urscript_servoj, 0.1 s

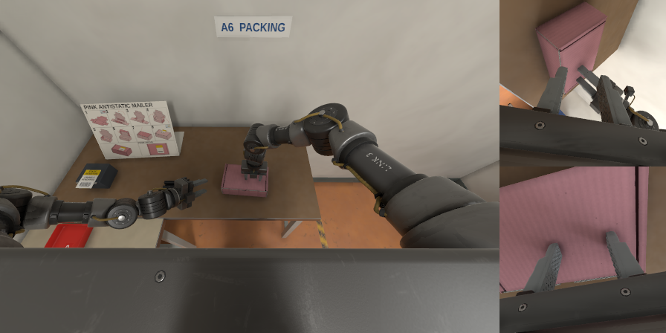R joints 74 -6 -123 62 -53 0 -13, 515 -16 885, 1 3 -100, -8 -100 -3, 56. L joints 46 56 -109 117 21 -24 -21, 432 194 965, 59 -57 -57, 59 -16 79, 38. Torso joints 937. Base. Head 0 58. Camera 120 0 1618, 53 0 -85, 0 -100 0
servoj([1.2932, -0.1017, -2.1489, 1.0779, -0.9325, -0.0028, -0.2303]) # right
rq_move(125) # right
servoj([0.8010, 0.9830, -1.9047, 2.0335, 0.3712, -0.4103, -0.3692]) # left
rq_move(167) # left
set_torso([0.937])
set_base([0.000, 0.000, 0.0000])
set_head([0.0020, 1.0098])

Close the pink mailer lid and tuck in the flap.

servoj([1.2839, -0.1046, -2.1515, 1.0628, -0.9237, 0.0019, -0.2369]) # right
rq_move(126) # right
servoj([0.7987, 1.1233, -1.9020, 2.0351, 0.3834, -0.3183, -0.3625]) # left
set_base([0.000, 0.000, 0.0001])
